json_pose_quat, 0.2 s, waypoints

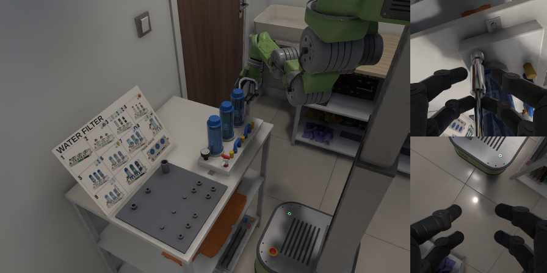R 188 -426 -4, -15 21 -96, 83 56 0, 38, tips 18 -27 147, 18 27 146, -18 27 147, -18 -27 147. L 441 -117 114, 11 46 -88, -95 31 4, 26, tips 18 21 147, 18 -21 146, -18 -10 143, -18 10 143. Base. Camera -25 936 912, 41 -63 -66, -86 -50 -5
{"right": {"position": [0.188, -0.426, -0.004], "rotation": [0.118, -0.463, -0.876, -0.060], "gripper": 0.038, "thumb": [0.018, -0.027, 0.147], "index": [0.018, 0.027, 0.146], "middle": [-0.018, 0.027, 0.147], "ring": [-0.018, -0.027, 0.147]}, "left": {"position": [0.441, -0.117, 0.114], "rotation": [0.183, -0.565, 0.789, 0.159], "gripper": 0.026, "thumb": [0.018, 0.021, 0.147], "index": [0.018, -0.021, 0.146], "middle": [-0.018, -0.010, 0.143], "ring": [-0.018, 0.010, 0.143]}, "base": [0.000, 0.000, 0.000]}

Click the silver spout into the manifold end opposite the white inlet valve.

{"right": {"index": [0.018, 0.027, 0.147]}, "left": {"position": [0.441, -0.116, 0.109], "rotation": [0.183, -0.565, 0.788, 0.159], "middle": [-0.018, 0.006, 0.135], "ring": [-0.018, -0.006, 0.135]}}
